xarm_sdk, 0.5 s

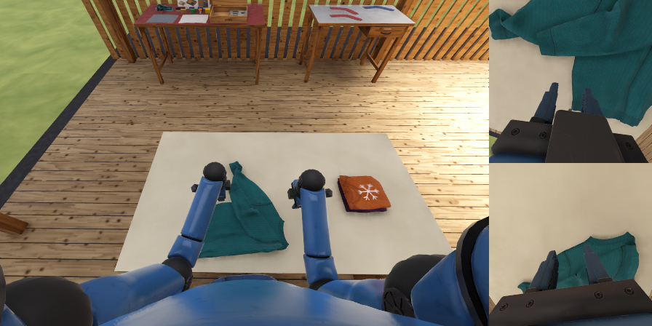R 436 -232 159, 16 0 -99, -99 -2 -16, 44. L 497 80 132, 15 0 -99, -99 -4 -15, 42. Base. Head -3 54. Camera 103 -4 910, 58 -3 -81, -5 -100 0
right.set_servo_cartesian([436.1, -231.8, 159.2, -170.9, -0.2, -89.1])
right.set_gripper_position(397)
left.set_servo_cartesian([496.9, 79.8, 132.2, -171.6, 0.0, -87.9])
left.set_gripper_position(383)
base.move(0.0, 0.0, 0.0)
head.move(-2.9, 54.5)

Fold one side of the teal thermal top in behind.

right.set_servo_cartesian([485.8, -248.5, 137.9, -178.4, -0.1, -89.1])
left.set_servo_cartesian([560.1, 47.0, 88.5, -178.2, -0.1, -86.3])
